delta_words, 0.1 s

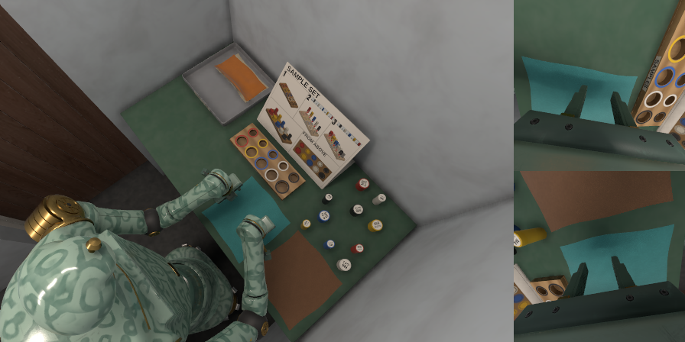R 10 1091 156, 16 98 11, -78 20 -59, 44. L -104 1092 306, 15 98 13, 78 -20 59, 44. Base. Camera 1164, -1 94 34, 100 1 0

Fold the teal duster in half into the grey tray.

R left 1 down 14 near 6 tipnear 3 tipleft 3 L left 2 down 14 near 5 tipnear 2 tipleft 3 B500500500
